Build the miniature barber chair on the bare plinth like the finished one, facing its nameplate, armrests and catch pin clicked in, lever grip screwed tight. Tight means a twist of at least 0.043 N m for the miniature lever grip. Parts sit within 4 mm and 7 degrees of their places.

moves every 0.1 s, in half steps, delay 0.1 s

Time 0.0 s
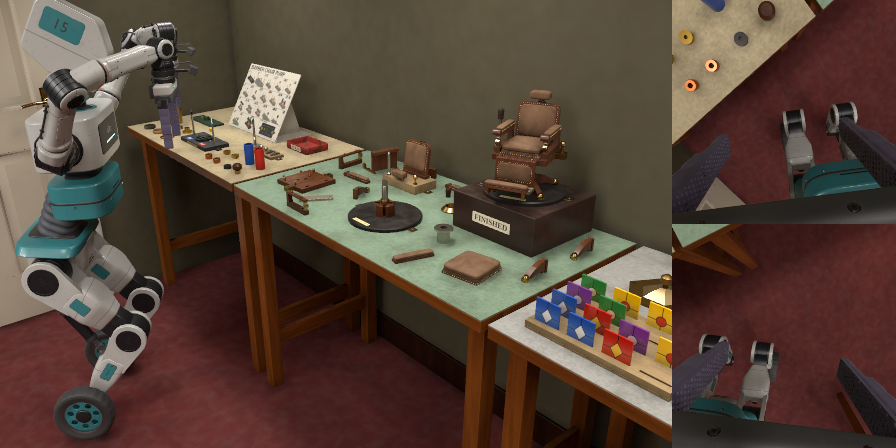C524 R380632710500600500507500400128e331580655 L361631800500600500508500400128e317579859

hold
R500496500 L500496500
R500486500e500486500 L500486500e500486500
R500472500e500470500 L500472500e500470500
R500462500e500460500 L500462500e500460500
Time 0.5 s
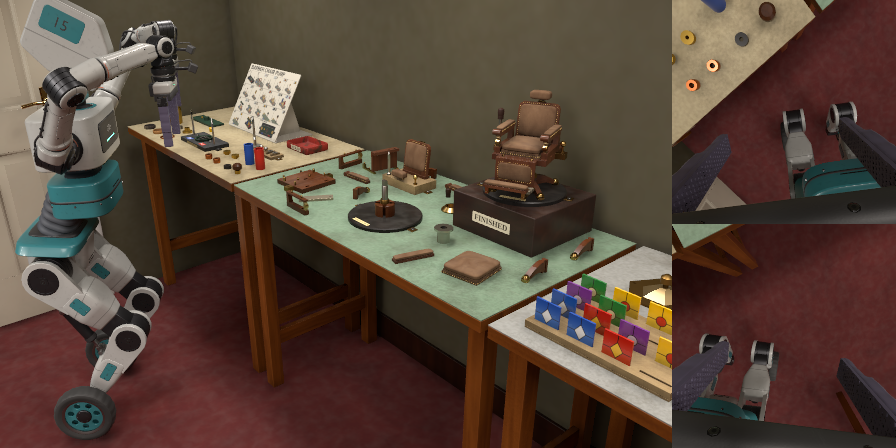C524 R380630710500600500507500400128e331579655 L361628800500600500508500400128e317578859

R500452500e499458502 L500452500e501458498
R500448500e500458503 L500448500e500458497
R500454500e502460501 L498456499e500458497
R500460500e500460500 L500460500e500460500
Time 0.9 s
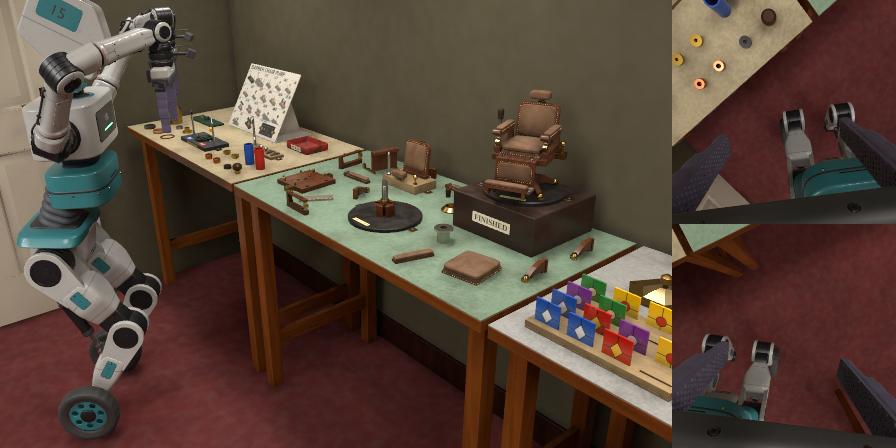C524 R380619710500600500508500400128e331570655 L361618800500600500508500400128e317569858

R500462500e500460500 L500462500e500460500
R500462500e500460500 L500460500e500460500
R500462500e500460500 L500460500e500460500
R500462500e500460500 L500462500e502460501
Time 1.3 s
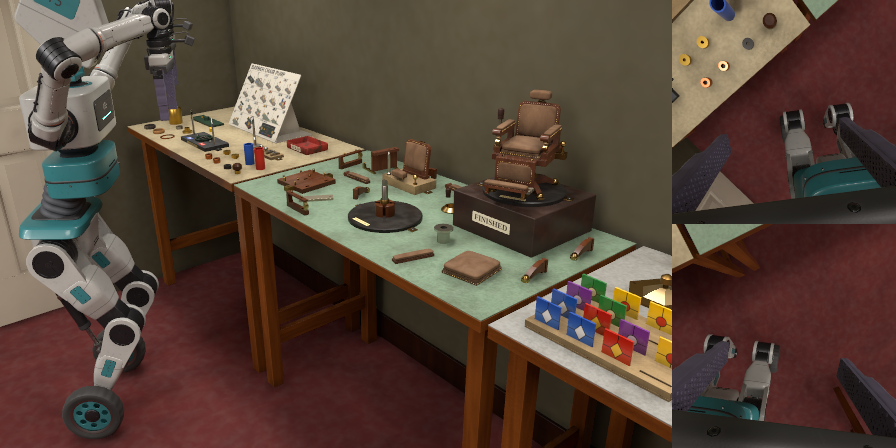C524 R380610710500600500507500400128e331561655 L361609800500600500508500400128e317560858

R500460500e500460500 L500462500e502460501
R500460500e500460500 L500462500e500460500
R500460500e500460500 L500460500e500460500
R500462500e501460498 L500462500e500460500
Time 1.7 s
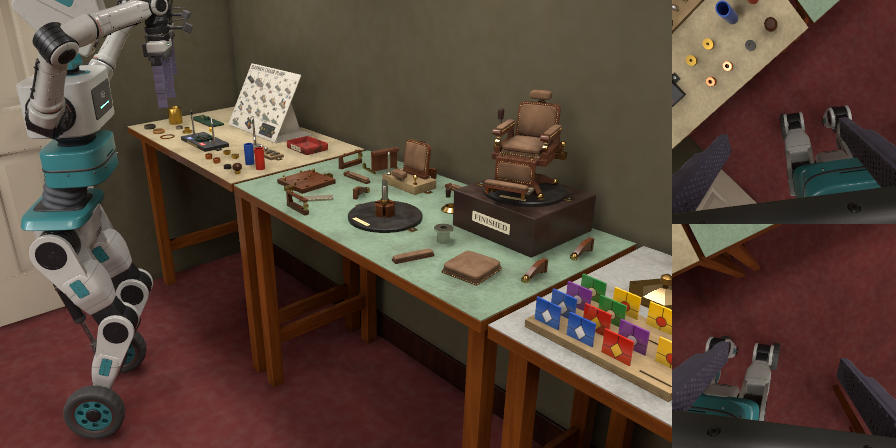C524 R380602710500600500507500400128e331552655 L361600800500600500508500400128e317551858

R500470500e501462496 L500470500e500462503
R500484500e500474497 L500484500e500474503
hold
hold
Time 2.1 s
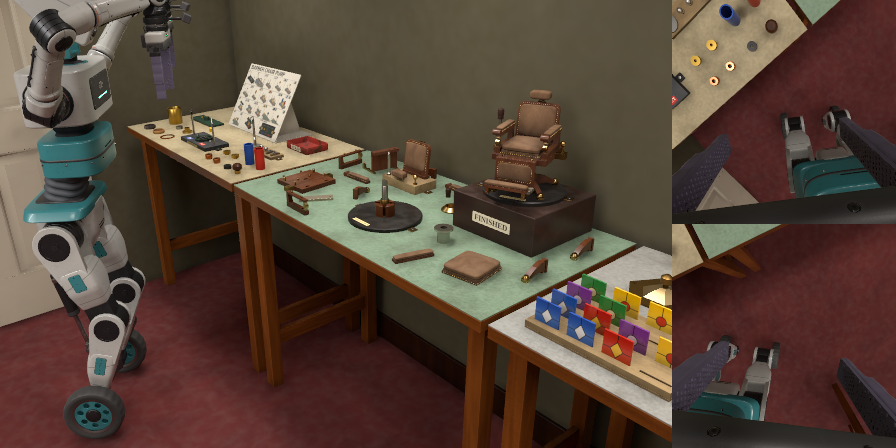C524 R380596710500600500507500400128e331544655 L361595800500600500508500400128e317543859

hold
hold
hold
B501500498
B504500493
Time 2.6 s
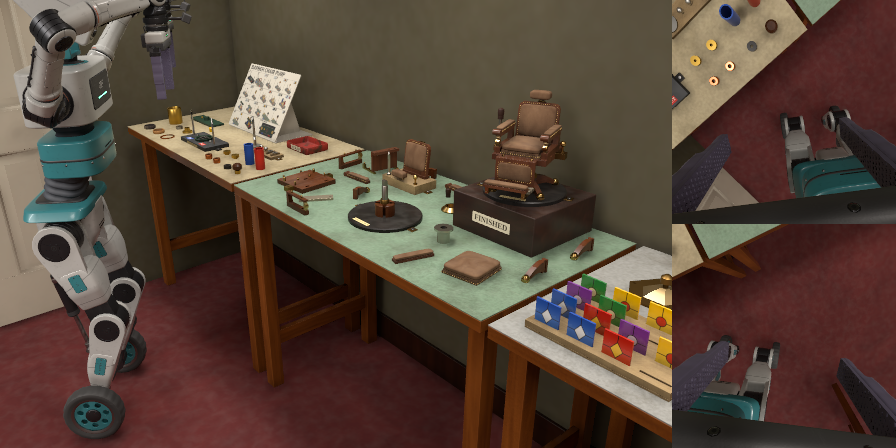C524 R380596710500600500507500400128e331544655 L361595800500600500508500400128e317543859

B508500485
B513500475
B518499466
R501500498 B523499459
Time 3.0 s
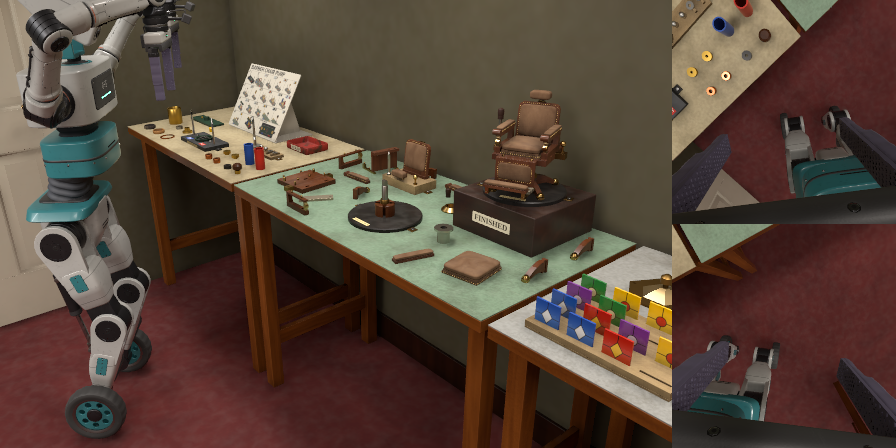C524 R381596705500600500502500400128e330544653 L367595795500600500502500400128e325543857

B527499452
R501500498 B530499444
L501500498 B533498438
R500500497 B536498433
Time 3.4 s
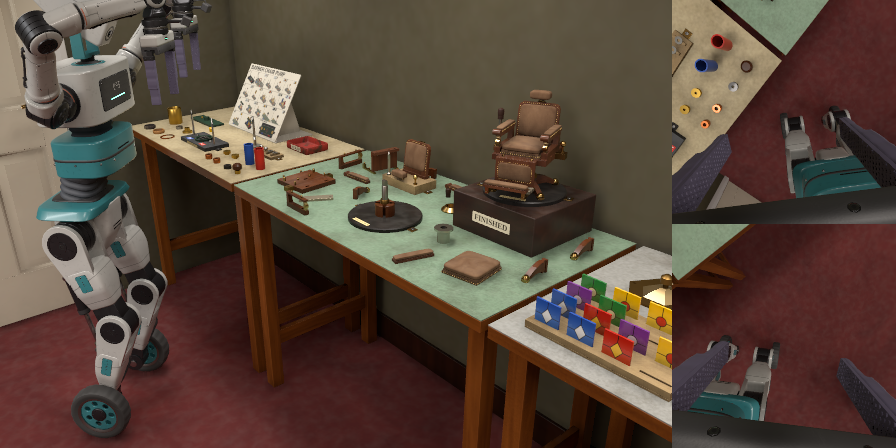C524 R384596690500600500486500401128e326544647 L385595781500600500486500401128e350543849

B538497428
L501500498 B540497425
R498500499 B542497422
B543497420
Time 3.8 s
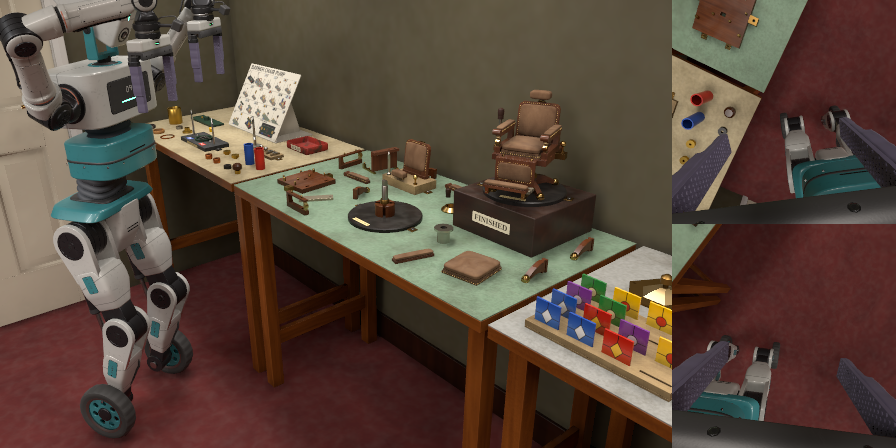C524 R384596667500600500464500407128e318545638 L405595756500600500465500406128e386543831

B543497419
B543496419
B542496420
B541497423
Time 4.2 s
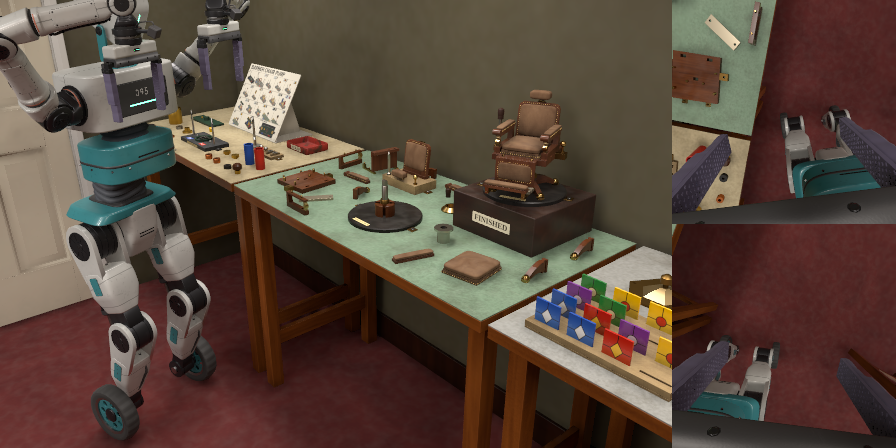C524 R378596643500600500442500418128e307545631 L421595724500600501443500418128e420543801

B540498426
B538498429
R500500500 B535498434
B532498440
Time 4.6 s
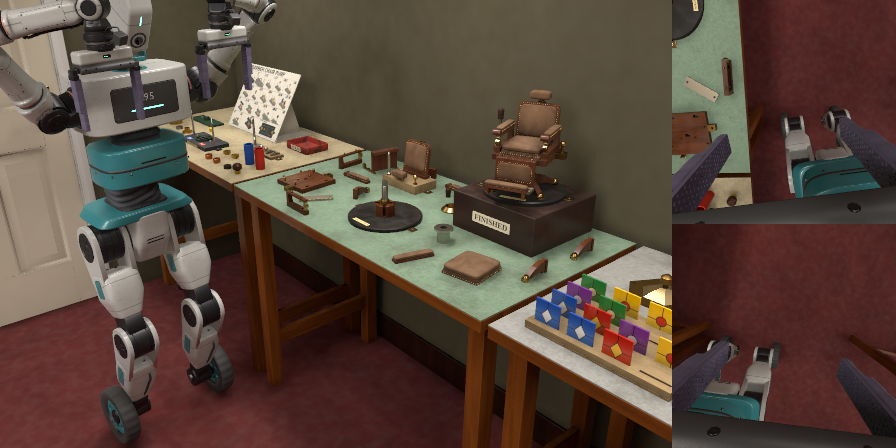C524 R368596623500600500426500433128e296545628 L428595692500600501426500433128e445543767

B529498446
B525499453
B521499461
B516499469
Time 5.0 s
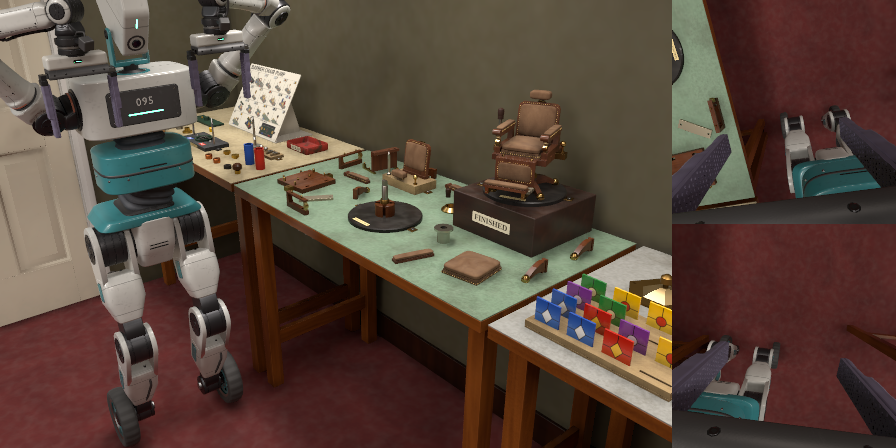C524 R358596610500600500416500446128e287545626 L428595669500600501416501445128e458543739

R502500501 B512500477
L500500503 B508500486
R503498503
B504500502
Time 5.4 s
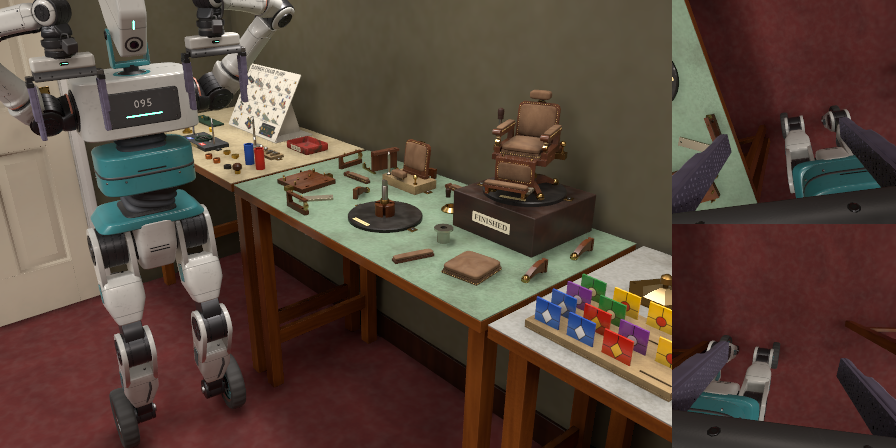C524 R354596605500600500413500451128e283545626 L427595661500600501413500451128e462543726

B511501508
B521501513
L504502495 B531500519
B539500524
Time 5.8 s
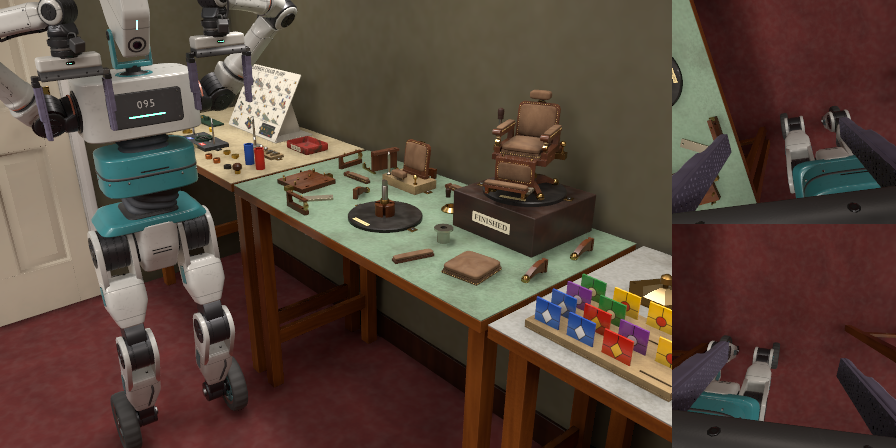C524 R361596601500600500414500448128e288544621 L432595658500600500415500448128e464543724

L501500498 B545501528
B551502532
B556502535
R504502498 B561502538
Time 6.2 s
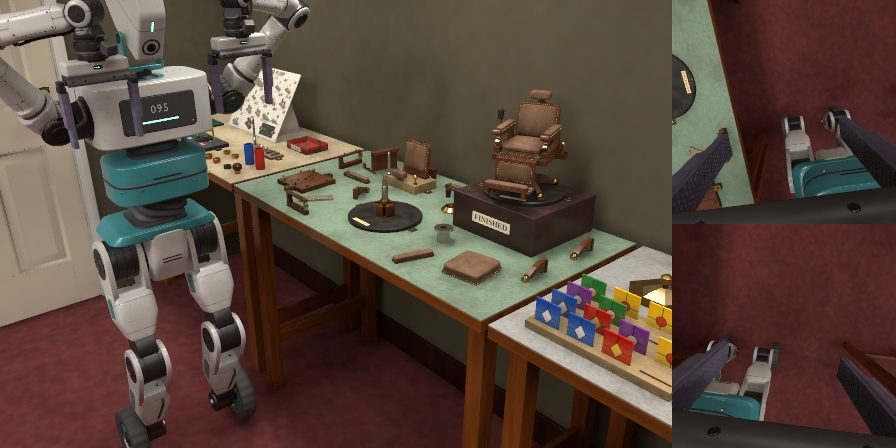C524 R382596584500600500419500441128e306544600 L448595648500600500420500441128e473543717

B565502541
L502500501 B567503543
B568503544
B569503544
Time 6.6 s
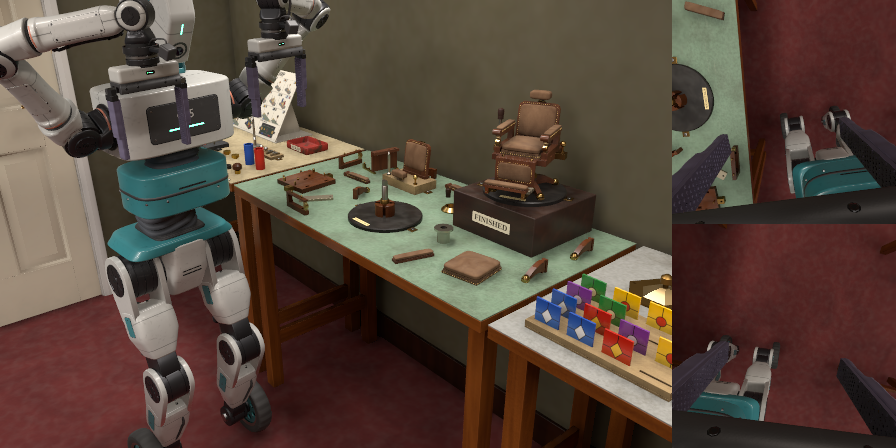C524 R415596565500600500427500431128e337544571 L472595636500600500428500431128e488543709

B569503543
B566503542
B563502540
B559502537
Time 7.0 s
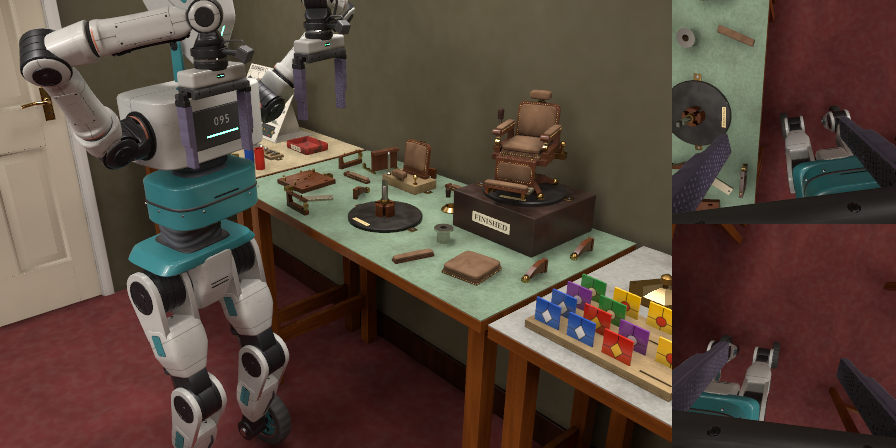C524 R451597549500600500437500422128e373544545 L498595628500600500438500422128e504543702

B554502534
B549501531
B542501527
B534501522
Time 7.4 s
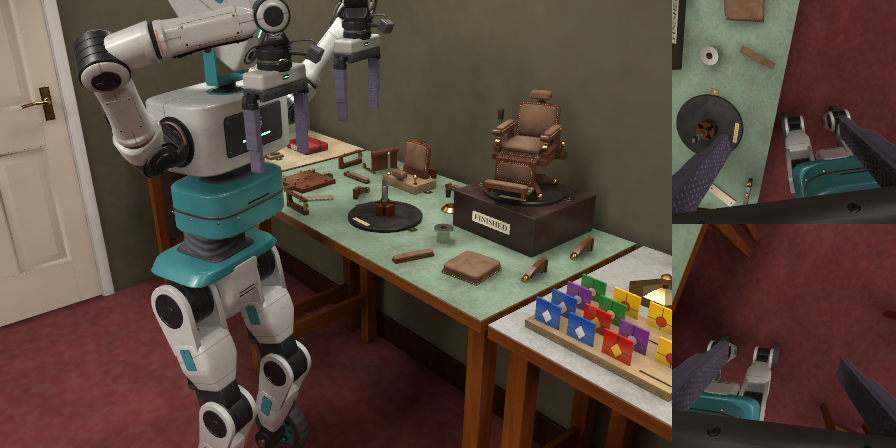C524 R480596541500600500445500416128e404544528 L519595624500600500446500416128e518543698

L497500500 B526500517
R496498502 B518500512
B510500506
L497498500
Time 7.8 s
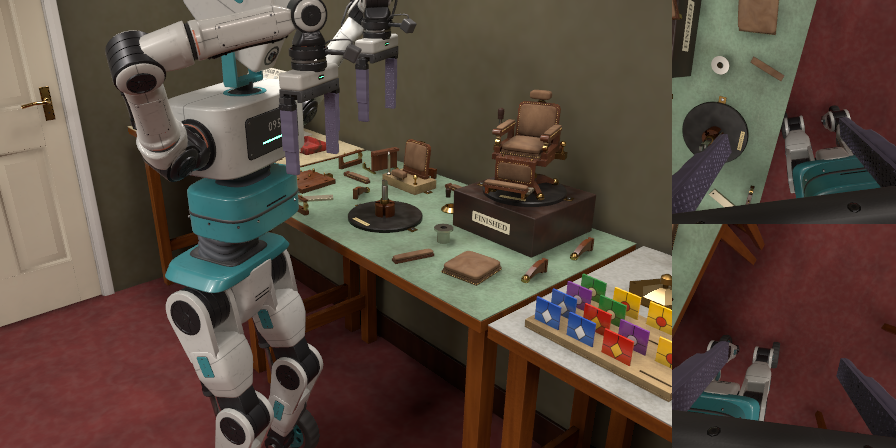C524 R493596538500600500449500414128e421544520 L528595622500600501450500413128e525543696

hold
hold
hold
hold
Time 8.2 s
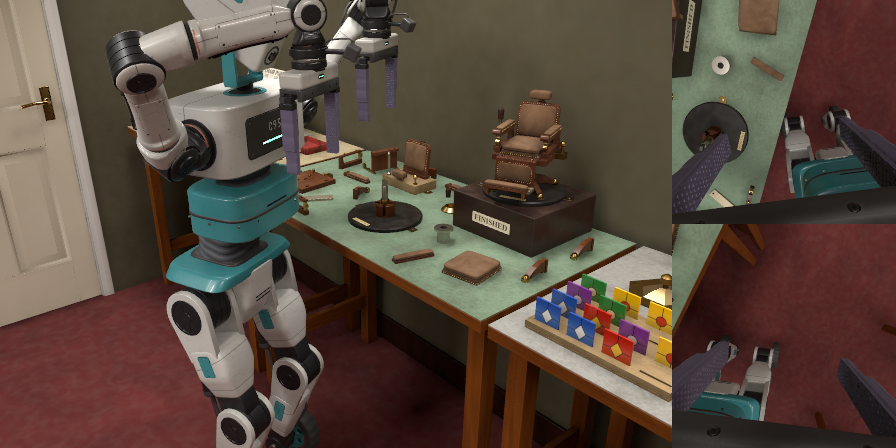C524 R493596538500600500449500414128e421544520 L528595622500600500450500414128e525543696

hold
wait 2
Le520516496
Le538532493
Le543538490
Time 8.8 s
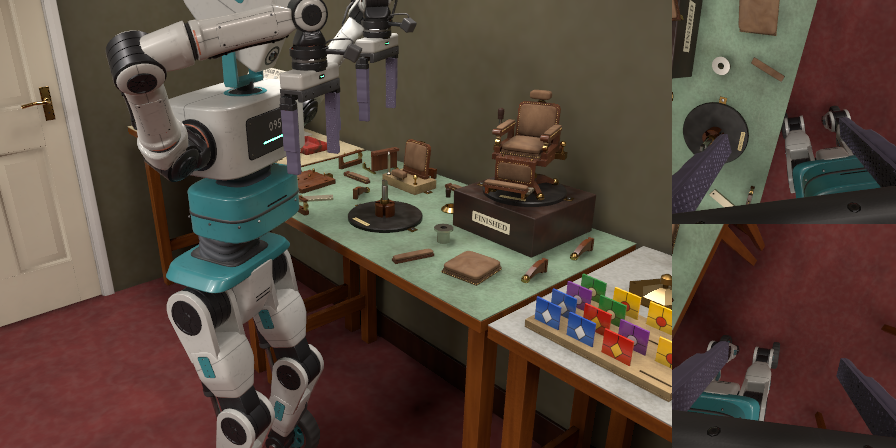C524 R493596538500600500449500414128e421544520 L528595622500600500450500414128e527544695

Le540540487
Le539540483
Le536540481
Le534540479
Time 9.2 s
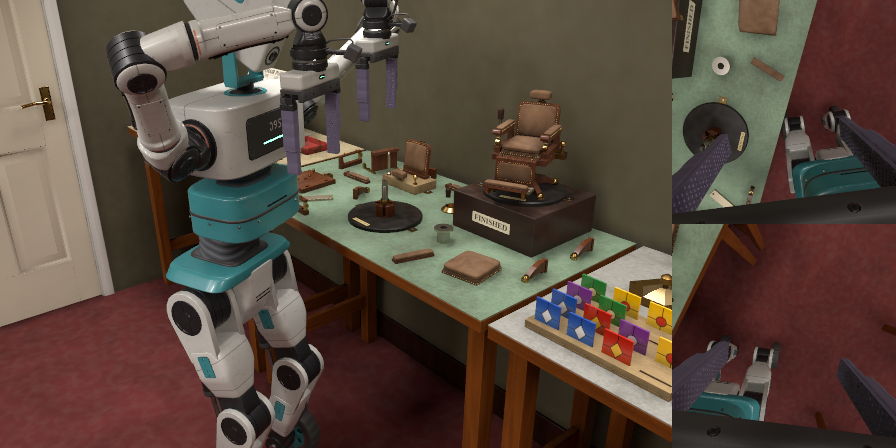C524 R493596538500600500449500414128e421544520 L528595622500600500450500414128e536553692

Le532540475
Le526532480
hold
hold
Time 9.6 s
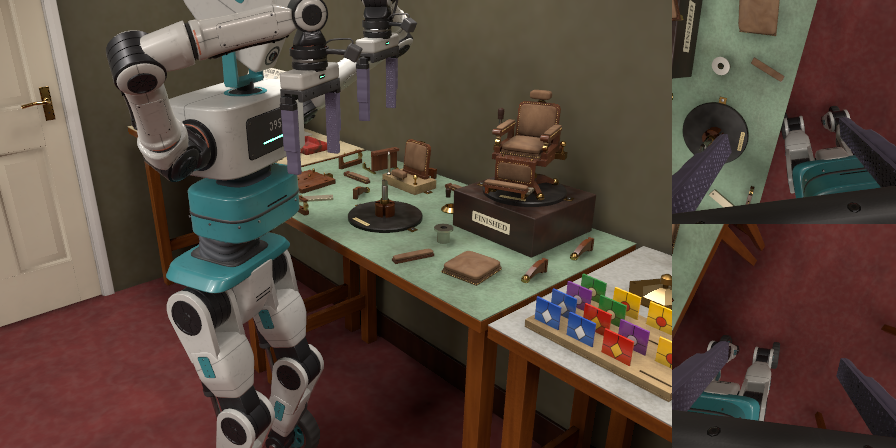C524 R493596538500600500450500414128e421544520 L528595622500600500450500413128e542561688

hold
hold
hold
L496500499501502498500e488484505
L494502498503502500500e477466512
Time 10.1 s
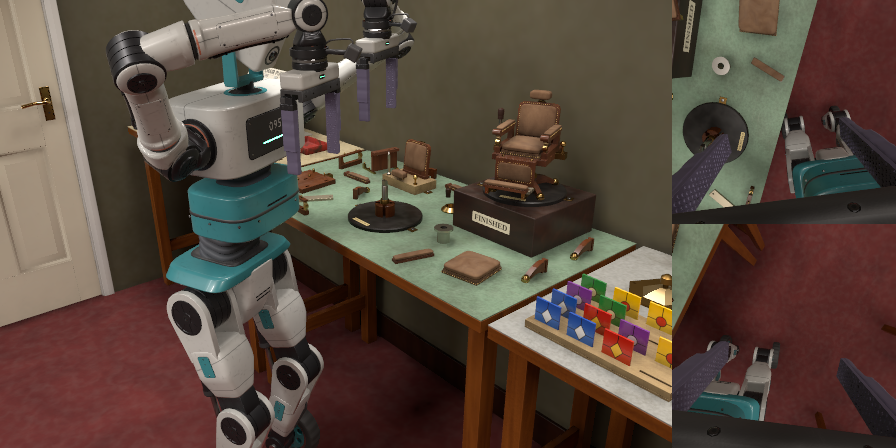C524 R493596538500600500449500414128e421544520 L528595622500600500450500414128e543561688

Le469458518
Le465458522
L503500500e462460522
L504498501497500500500e465466522
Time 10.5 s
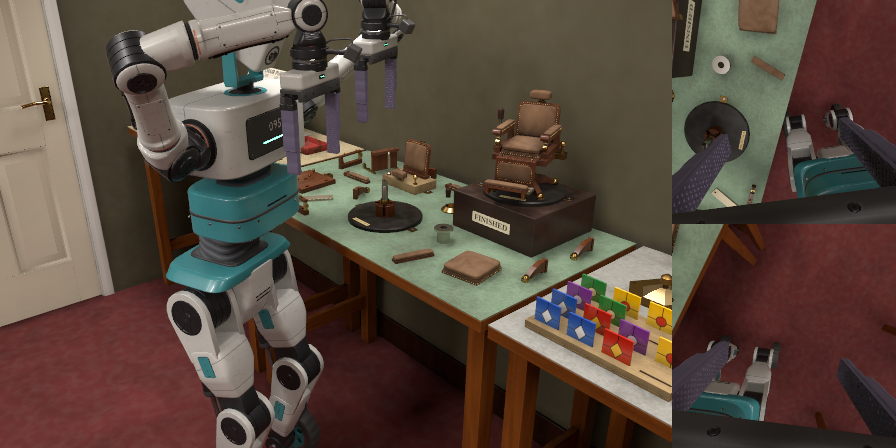C524 R493596538500600500449500414128e421544520 L527595622500600502449502414128e536553691

L504498501497498500500e473476519
L504498501497498500500e485488511
hold
L500500500
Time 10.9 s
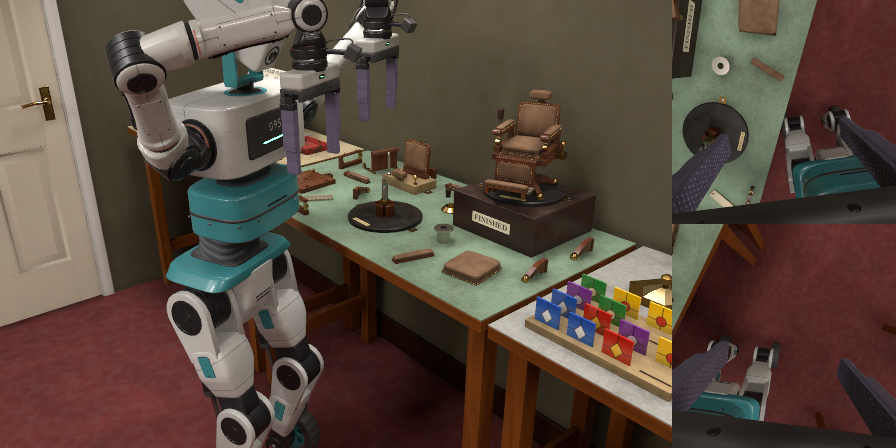C524 R493596538500600500449500414128e421544520 L528595622500600500450500414128e531548695

hold
hold
L507518517500494500500
L517536536500488500497
L524554555500484500500
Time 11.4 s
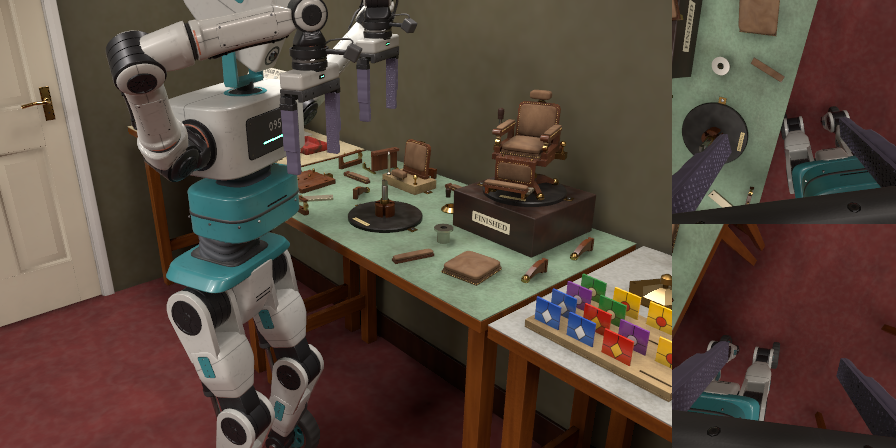C524 R493596538500600500449500414128e421544520 L529596623500600500451500413128e531549696

L526564568500480500495
L529570573500478500500e499550574
L530570572501478498500
L530570572501478498500
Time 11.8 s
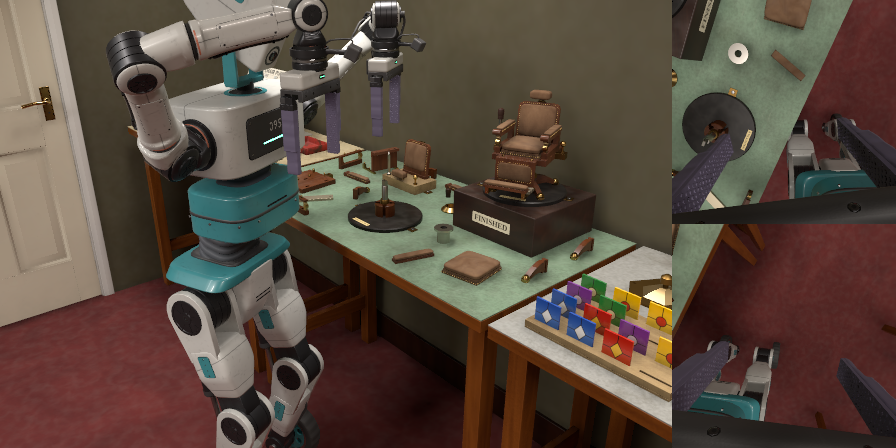C524 R493596538500600500449500414128e421544520 L534610637500600499464499407123e532559711

L530570572500478500495
L529570573502480501500
L529568573503478500500
L529564576501478498500
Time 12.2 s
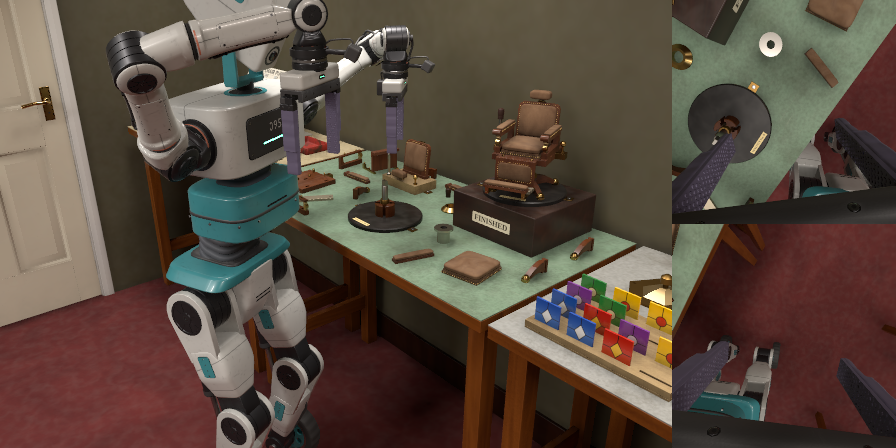C524 R493596538500600500449500414128e421544520 L541626653500600499480499402118e531574726

L530558582501478498496
L530548587501476498500
L529540592500476500500
L531530596500476500500
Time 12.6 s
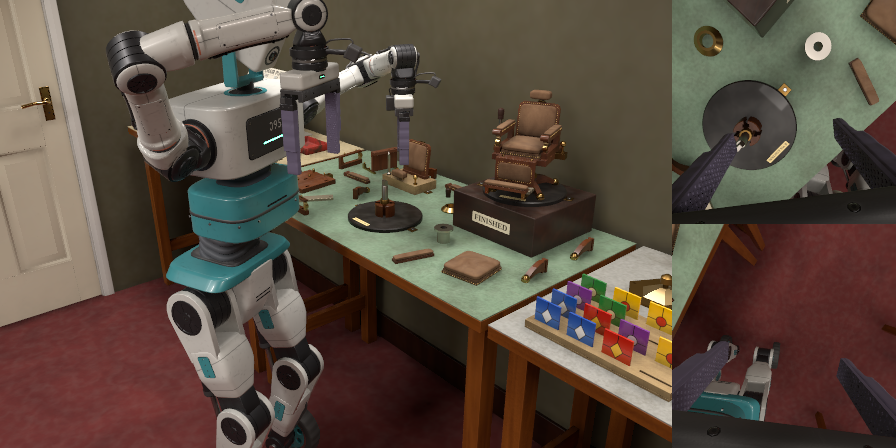C524 R493596538500600500449500414128e421544520 L548638671500600499498499400114e523592739

L529520597503478500497
L528510593503480500500
L526504586503480500500e460530518
L524502588501480498500e457510519
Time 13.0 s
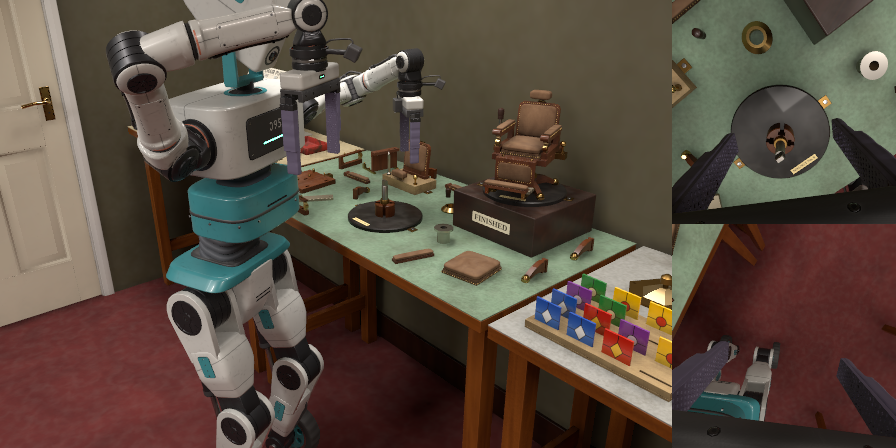C524 R493596538500600500449500414128e421544520 L554644691500600499515499401111e512607746

L526500595501480498500e457500519
L528500602503478500500e467498514
L530500603503478500497e472498510
L530500600501478498500e476492509
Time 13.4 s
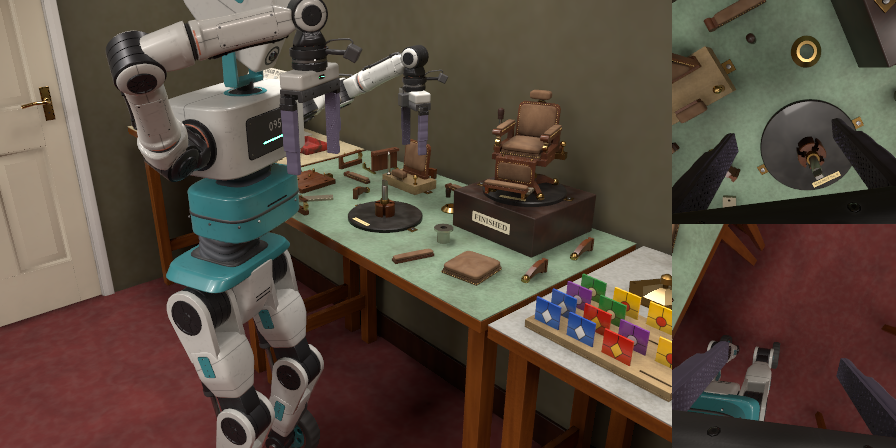C524 R493596538500600500449500414128e421545520 L560644712499600499530499405111e503609750

L530500600501478498496e479482509
L528500602501478498500e486474507
L530500603501478498500e489466506
L531500601501478498500e497466503
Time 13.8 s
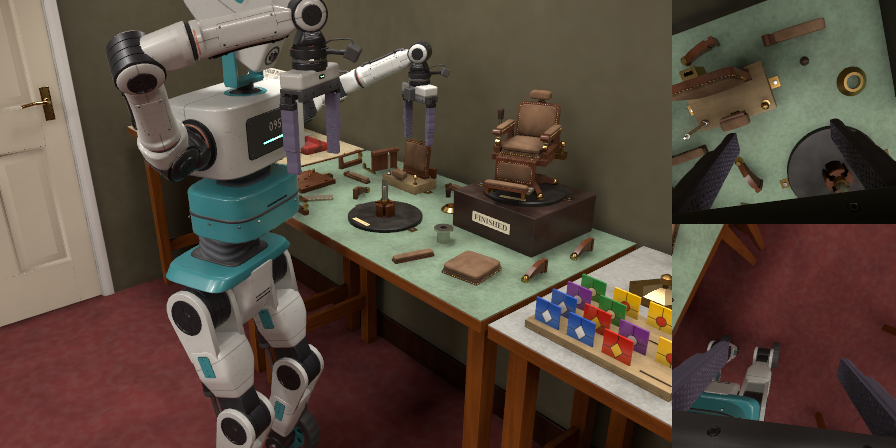C524 R493596538500600500450500414128e421544520 L566645734499600499546500411107e499606752

L532500600501478498500e511474499
L532502600503478497496
L532502600503478497500
L532508597501478498500
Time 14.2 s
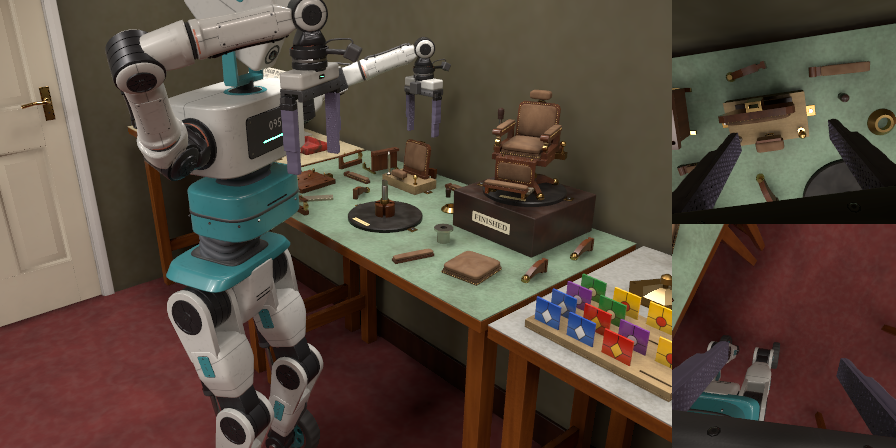C524 R493596538500600500450500414128e421544520 L572645757499600500561500421103e500600751

L533520593501480498500
L526546571501484498500
L517578539
L509586514503498497500
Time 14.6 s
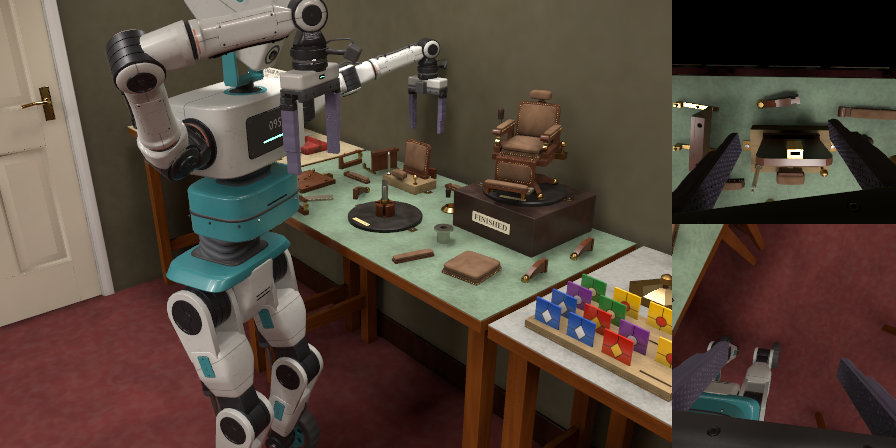C524 R493596538500600500449500414128e421544520 L577651776499600499572500431103e510599747

L506574502
L503548500
L501520498
L501502498500498500500
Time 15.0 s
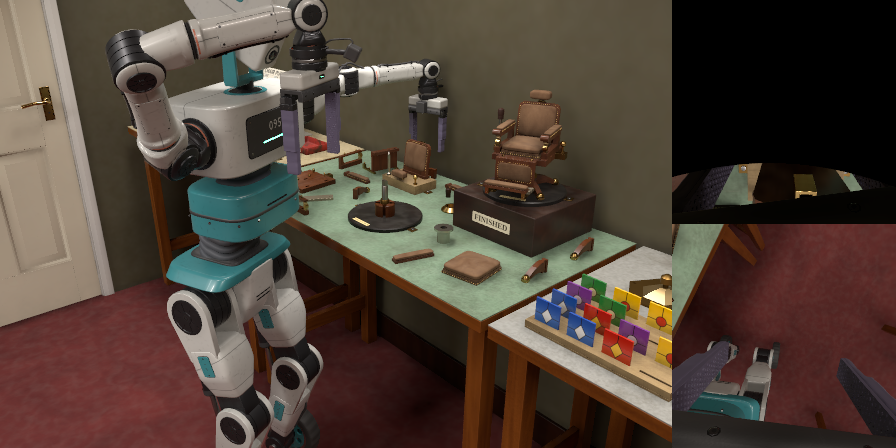C524 R493596538500600500449500414128e421544520 L578666778500600500573500431103e509599748

hold
hold
L496504502
L492508503
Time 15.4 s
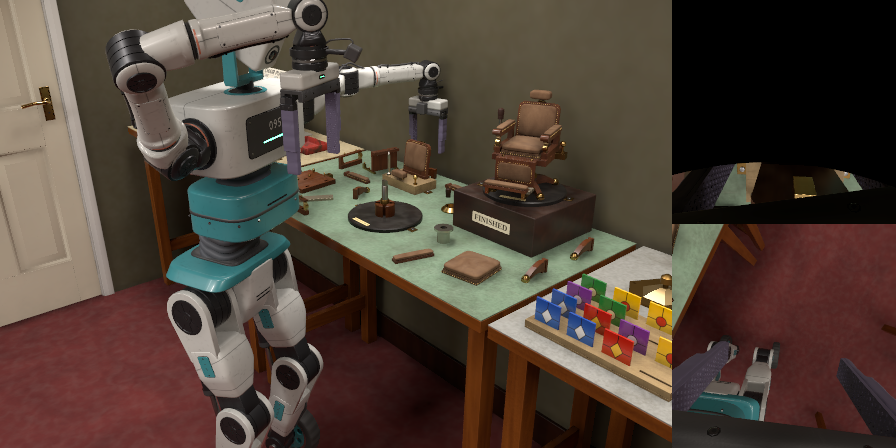C524 R493596538500600500449500414128e421544520 L578667778500600500573500432103e509599748

L495512503
L499520502
L500536500
L500552500
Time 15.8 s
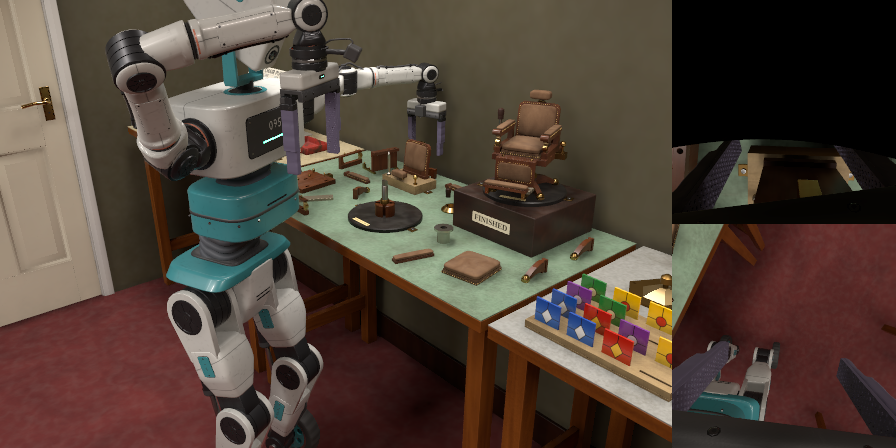C524 R493596538500600500449500414128e421544520 L577670779500600500573500432103e508599748

L501558498
L500558500
L500552500
L500544500
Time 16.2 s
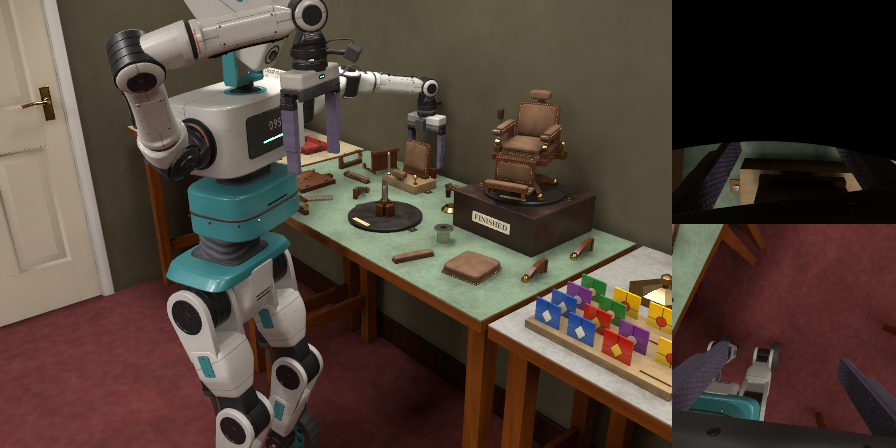C524 R493596538500600500449500414128e421544520 L577682779500600500573500432103e510600747

L500532500
L500524500
L500514500
L500508500
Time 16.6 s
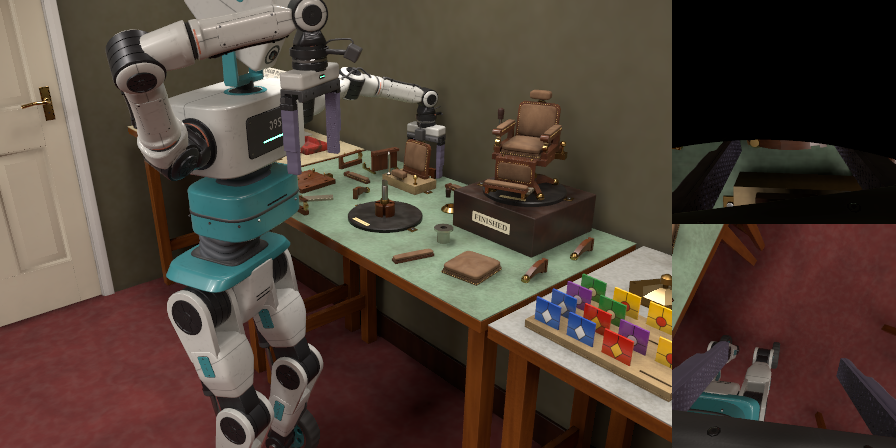C524 R493596538500600500449500414128e421544520 L577690779500600500573500432103e512601746

hold
hold
L501500498499502502460
L500500500499502502460
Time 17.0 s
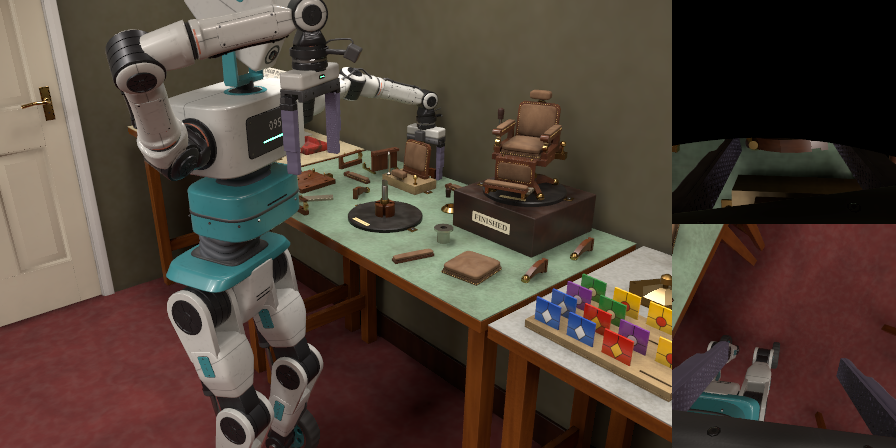C524 R493596538500600500449500414128e421544520 L577691779500600500573500432103e513601746

L500500500500500500460
L499500502500498500460
L500500500500500500490
L500500500500500500490
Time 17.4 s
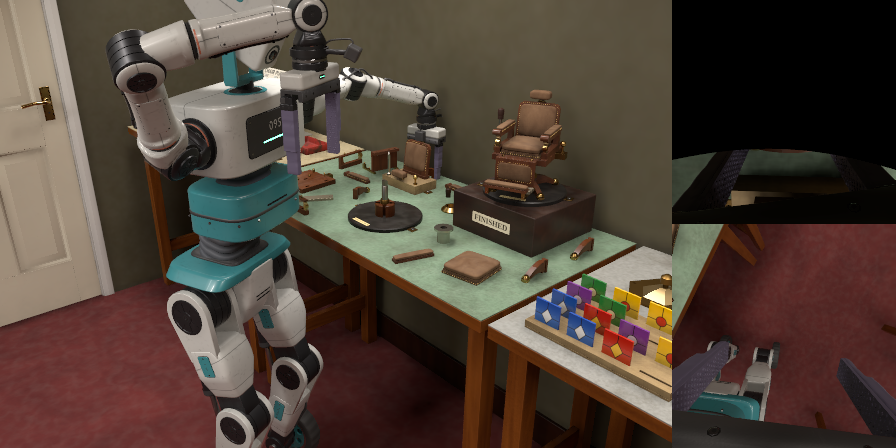C524 R493596538500600500449500414128e421544520 L577691779500600500573500432086e514601746

L500500500500500500490
hold
hold
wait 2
L500484500
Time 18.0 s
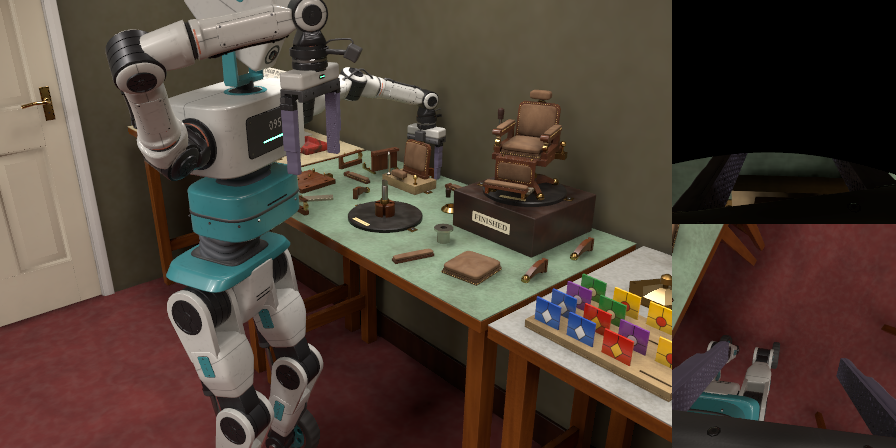C524 R493596538500600500449500414128e421544520 L577691779500600500573500431086e514601746

L500464500
L498434496e473498513
L498406490e467498516
L496392489
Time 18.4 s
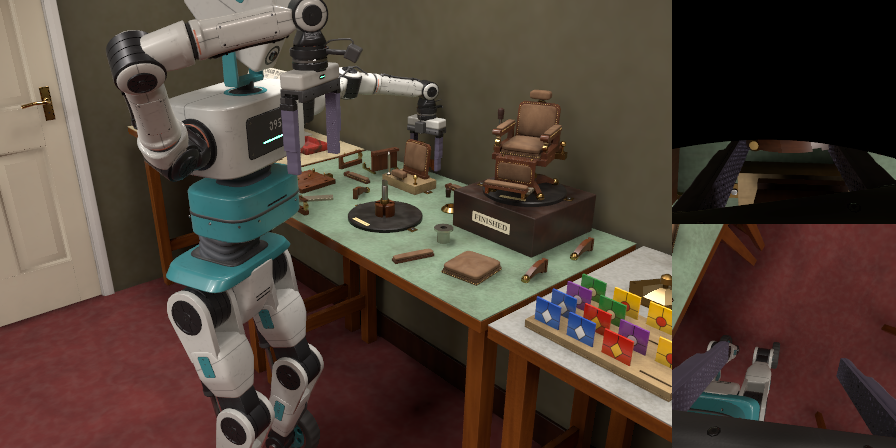C524 R493596538500600500449500414128e421544520 L577680778500600500573500431086e510601747

L495390485500500500500
L493394478500502500500
L492400467
L485424442499502502500
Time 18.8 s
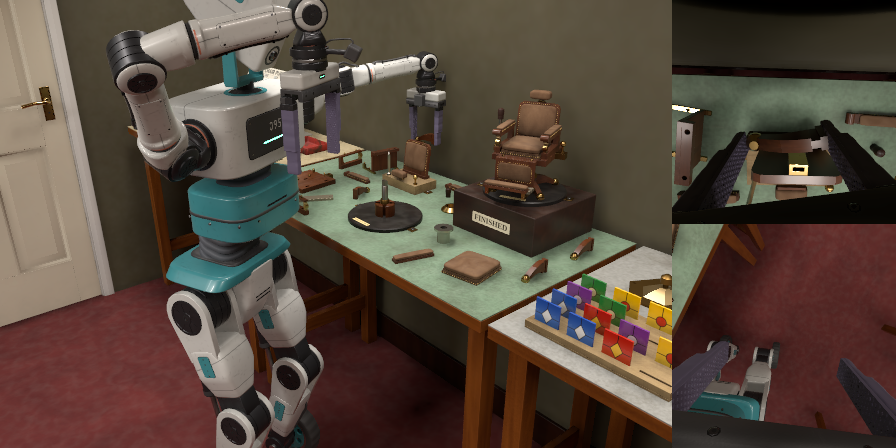C524 R493596538500600500449500414128e421544520 L576656774501600500572500431086e505599750

L477456417499504502500
L475492401499506502500
L474520395499506502500e465510512
L473544400
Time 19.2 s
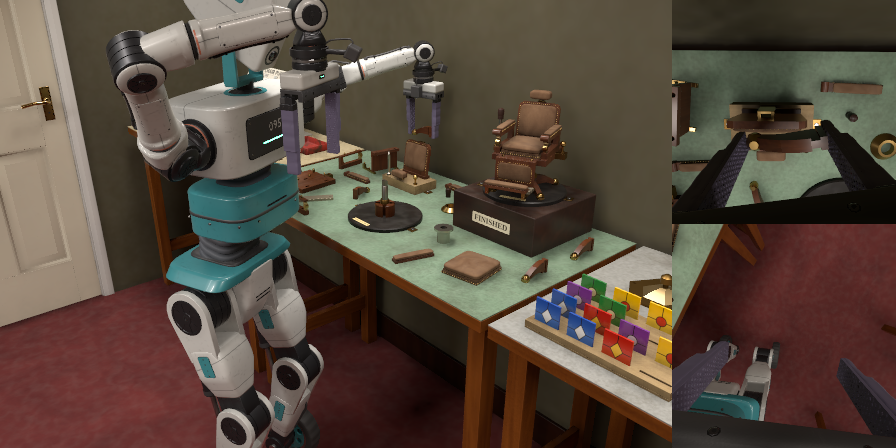C524 R493596538500600500449500414128e421544520 L571649756501600501570500429086e499599752

L475562407496504502500
L477572414496504502500
L480576416497504500500
L480580422497504500500
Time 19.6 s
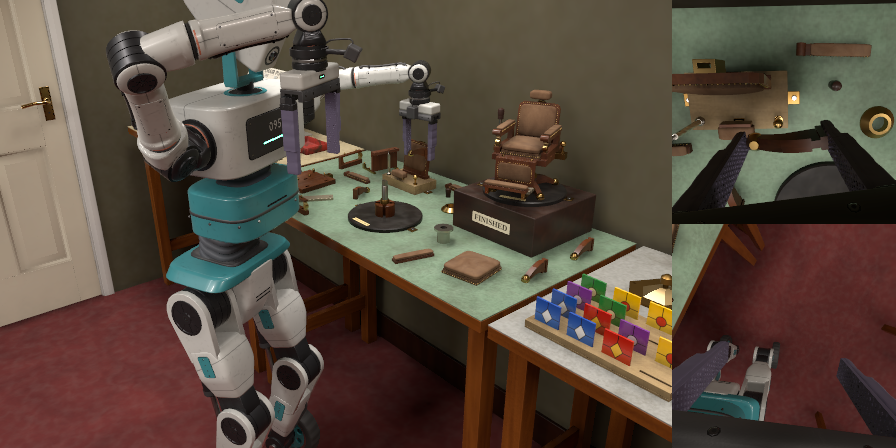C524 R493596538500600500449500414128e421544520 L566662737500600501568500427086e493600753

L482584429499504502500
L485592442499504502500e514504499
L488592455e518504497
L493566475e514504499
